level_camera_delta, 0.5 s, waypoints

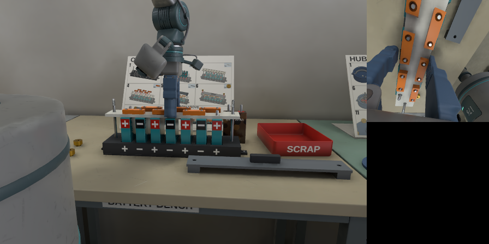R -35 159 729, -2 99 -11, -11 -11 -99, 63. Base. Camera 1079, 0 25 97, 100 1 0

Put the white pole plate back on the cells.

R500499498500500499503 B500500500
